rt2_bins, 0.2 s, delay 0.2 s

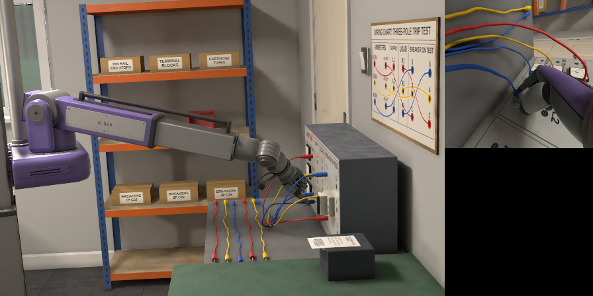R 786 -304 866, 59 -34 -73, 32 93 -17, 0, tips 16 40 121, 16 63 122, 7 33 73, -8 29 66, -17 31 59. Base. Camera -71 -1974 1391, 32 93 -18, 94 -34 -5

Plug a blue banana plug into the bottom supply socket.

0 131 126 128 128 128 128 255 129 132 125 129 123 126 128 128 128 128 128 128 128 128 128 128 128 128
